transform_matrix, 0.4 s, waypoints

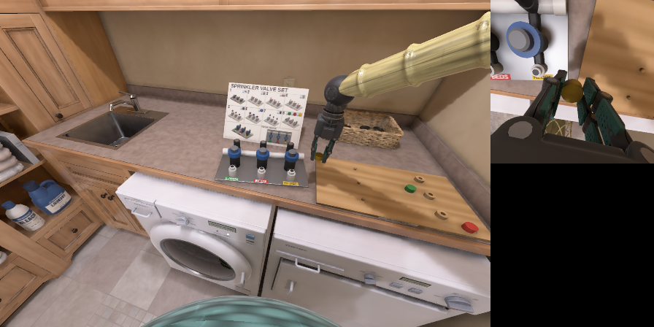R 693 -218 151, -1 0 -100, -29 -96 0, 29. Base. Camera 135 7 558, 76 7 -65, 10 -100 0
matrix: 0.958 -0.286 -0.006 0.693 -0.286 -0.958 -0.003 -0.218 -0.005 0.005 -1.000 0.151; gripper: 0.029
base: 0.000 0.000 0.000

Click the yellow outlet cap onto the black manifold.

matrix: 0.999 -0.049 -0.009 0.697 -0.049 -0.999 0.005 -0.142 -0.009 -0.005 -1.000 0.143; gripper: 0.000
